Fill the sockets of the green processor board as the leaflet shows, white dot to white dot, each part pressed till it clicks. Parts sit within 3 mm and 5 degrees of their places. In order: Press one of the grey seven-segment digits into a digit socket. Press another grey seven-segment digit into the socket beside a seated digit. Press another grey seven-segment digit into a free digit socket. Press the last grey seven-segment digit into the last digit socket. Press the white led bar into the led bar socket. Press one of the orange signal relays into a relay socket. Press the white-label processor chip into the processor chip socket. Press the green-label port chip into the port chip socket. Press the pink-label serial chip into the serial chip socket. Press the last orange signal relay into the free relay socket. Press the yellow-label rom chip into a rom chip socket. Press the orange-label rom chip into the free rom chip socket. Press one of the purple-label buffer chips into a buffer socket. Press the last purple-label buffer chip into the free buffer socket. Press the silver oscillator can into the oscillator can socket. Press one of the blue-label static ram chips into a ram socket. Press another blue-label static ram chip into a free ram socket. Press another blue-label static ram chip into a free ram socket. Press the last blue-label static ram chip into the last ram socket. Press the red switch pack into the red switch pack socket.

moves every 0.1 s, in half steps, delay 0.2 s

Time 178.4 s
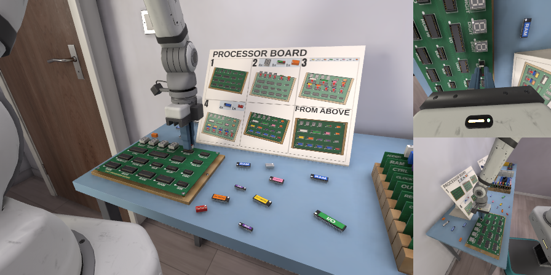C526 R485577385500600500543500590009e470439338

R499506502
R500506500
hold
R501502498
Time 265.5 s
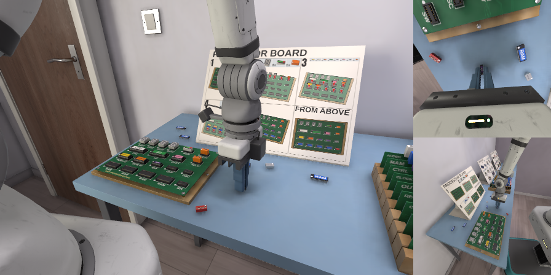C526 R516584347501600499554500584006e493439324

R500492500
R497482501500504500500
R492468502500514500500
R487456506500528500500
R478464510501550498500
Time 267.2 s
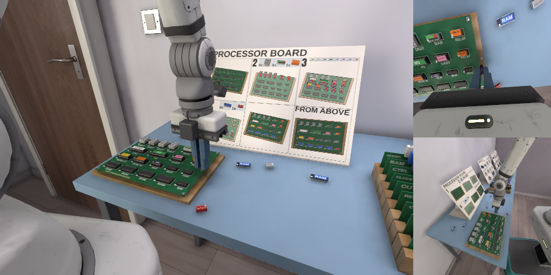C526 R493575356501600500578499437006e474431324

R461500518501586498500
R461500518503584499500
R461500518502584501500
R463500515500582500500
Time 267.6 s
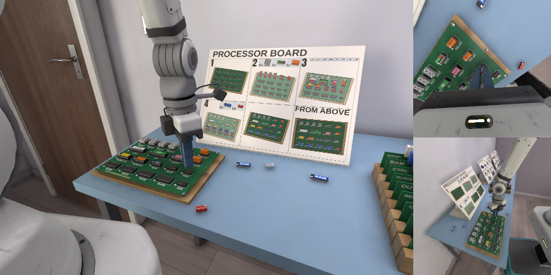C526 R484575360501600500525499403006e469431327

R466504514500574500500
R474508512502556501500
R483510508502538501500
R492508505500520500500
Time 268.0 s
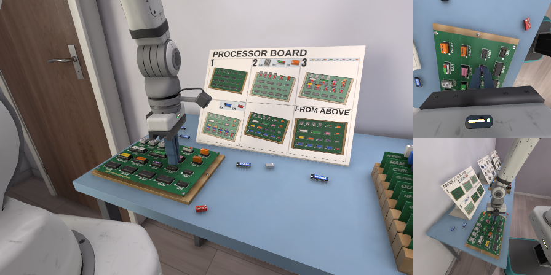C526 R476576364501600500469500405006e465432329

R496504502500508500500
hold
hold
hold
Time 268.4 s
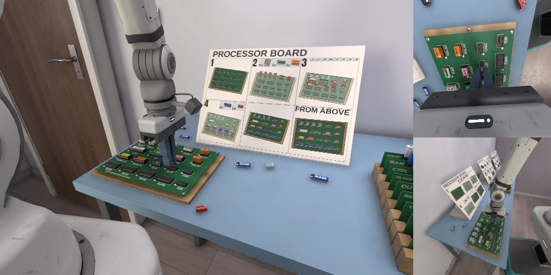C526 R475577365501600500457500410006e465433330

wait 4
R501502498
R502506497
R502506497
R503506499
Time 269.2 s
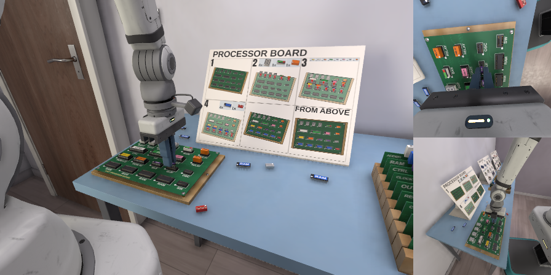C526 R475578364501600500457500410006e465433331

R503506499
R503506499
R501506498
R501506498
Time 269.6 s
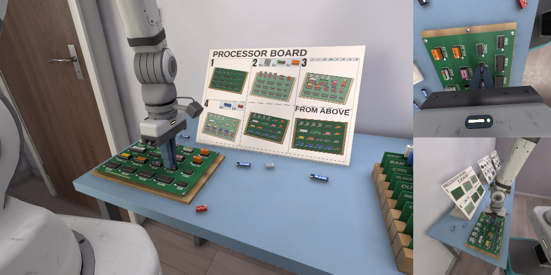C526 R475579364500600500457500410006e465434332

hold
hold
R501502498498500499490
R501500498498502499512
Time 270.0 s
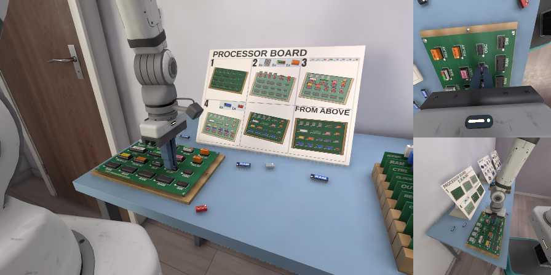C526 R475579364500600500457500410006e465434332

hold
R501500498500500500500
R501500498
R500498500
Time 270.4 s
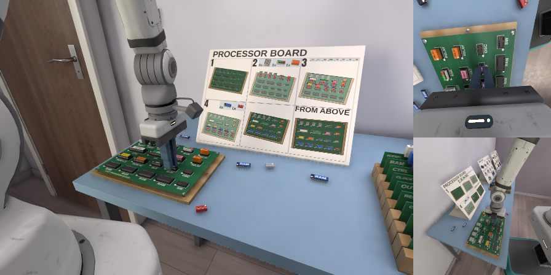C526 R475579364501600500457500410017e465434332

R501492498
R506484499
R523472500500496500500
R545466504500492500509
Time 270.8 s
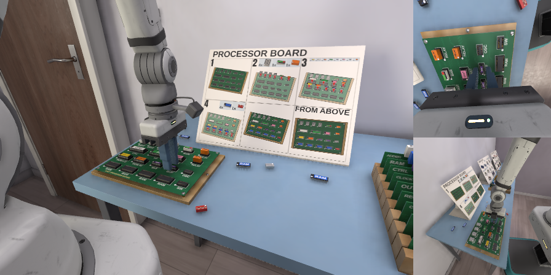C526 R475578364501600500457500410018e465434332

R575476504500486500500
R598490504500480500500
R615498505500478500500
R622500505500478500500
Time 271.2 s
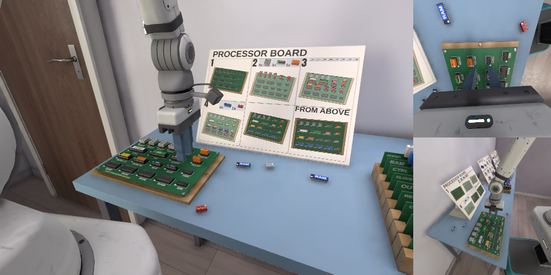C526 R491573365501600500466500406027e472432326

R623500506500478500500
R622502505498478499500
R616506506499478497500
R607510505501480498500
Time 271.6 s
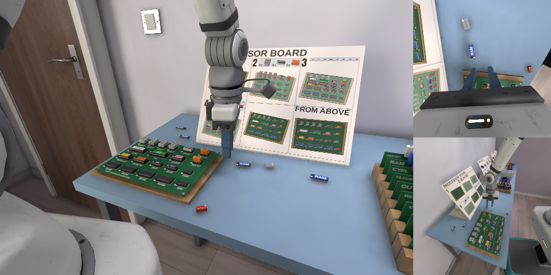C526 R517573366500600500482500402027e486436326

R581518503500484500500
R553526502500490500500
R527522502
R511512502
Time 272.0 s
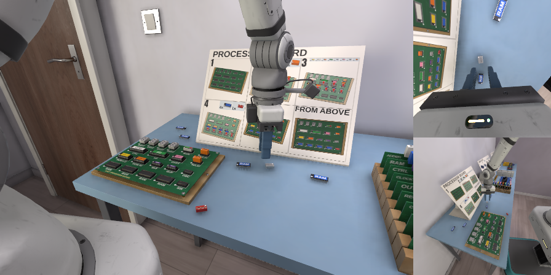C526 R535576366500600500494500400027e497443327

R500504500
hold
hold
hold
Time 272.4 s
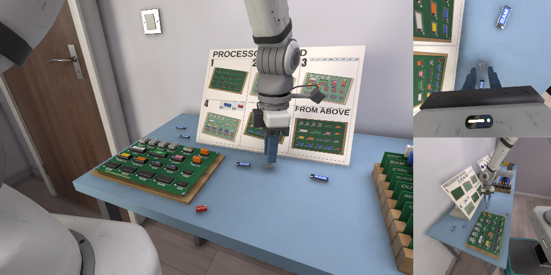C526 R536578367500600500494500400027e498444328

hold
R500508500
R500516500
R502522501
R502522501
R500518500
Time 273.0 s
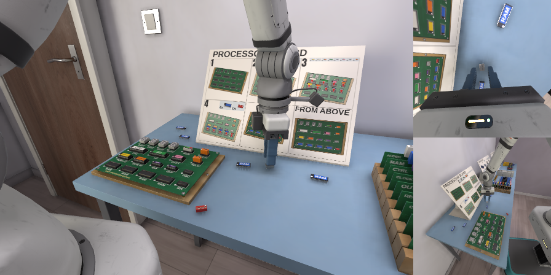C526 R536580367500600500494500400027e499445329

R500512500
R500506500
R500502500500500500474
hold
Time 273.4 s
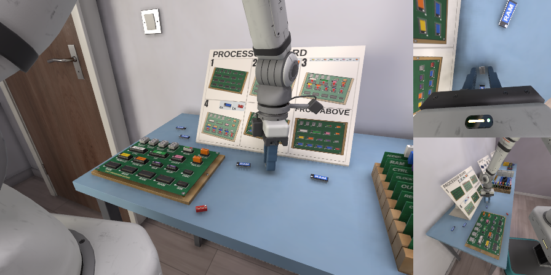C526 R536584367500600500494500400027e500448330

hold
hold
hold
hold
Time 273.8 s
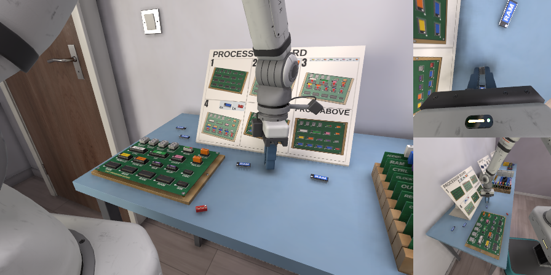C526 R536584367500600500494500400012e501448331

R500498500
R500492500
R498482499500496500500
R489466498500484500500
R479456496500470500500
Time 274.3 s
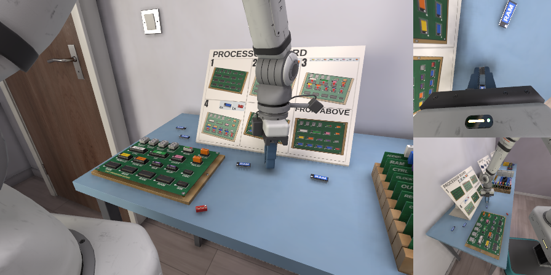C526 R536582367500600500495500400012e500447330

R468462494500450500500
R459476491500432500500
R451490491500422500500
R447496491499418502500
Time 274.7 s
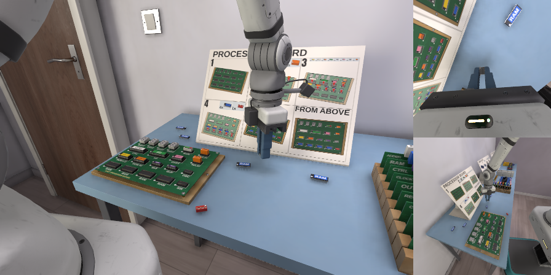C526 R530575366501600500530500405012e493440326

R447498491499416502500
R447500491500414500500
R447500491500414500500
R447500491499414502500
